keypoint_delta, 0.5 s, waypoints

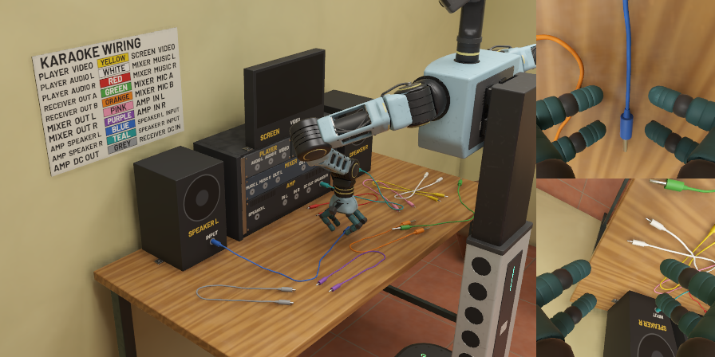R 677 825 2248, -30 95 6, -20 0 -98, 58, tips 19 -37 119, 19 37 119, -19 37 119, -19 -36 120. L 223 996 1773, 0 100 0, -85 0 52, 34, tips 19 25 110, 19 -25 110, -19 -25 110, -19 25 110. Base. Camera 1015, 0 41 91, 100 1 0

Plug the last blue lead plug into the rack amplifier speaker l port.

R500500500500500496500500505t500500500i500500500m500500500r500500500 L498512499508500497492500507t500495499i500505499m500504499r500496499 B500501500
